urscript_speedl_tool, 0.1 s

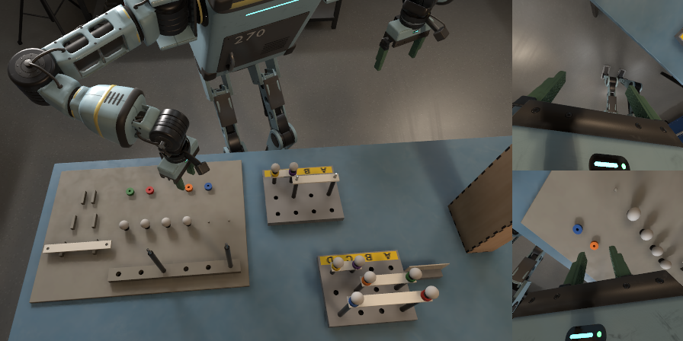R -187 826 488, 0 100 1, -42 1 -91, 42. L 396 694 802, 0 100 0, -90 0 -44, 110. Base. Camera 923, 0 85 53, 100 0 0

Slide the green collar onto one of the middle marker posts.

speedl(in_tool([-0.208, 0.093, 0.063, -0.01, 0.02, 0.35]), a=5) # right
rq_move(158) # right
speedl(in_tool([0.000, 0.000, 0.000, 0.00, 0.00, 0.00]), a=5) # left
rq_move(0) # left
set_base([0.000, 0.000, 0.00])
